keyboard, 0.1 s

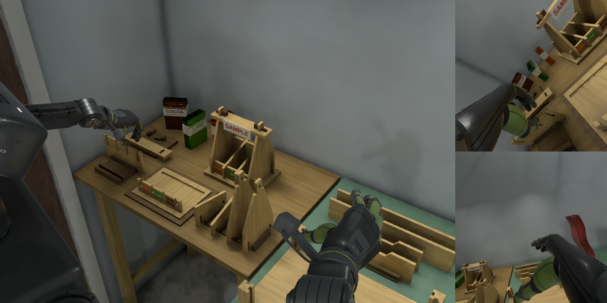R 142 581 587, -17 55 82, 84 -35 41, 96, tips 15 -12 123, 21 106 124, 4 106 125, -13 107 122, -28 104 102. L -334 891 1258, -5 97 25, -67 15 -73, 20, tips 15 -30 124, 24 -64 125, 6 -65 126, -10 -40 66, -21 -39 60. Base. Camera 1027, -2 60 80, 100 4 0

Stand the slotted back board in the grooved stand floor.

L> a11 f3 w13 k1 q2 j2 x1
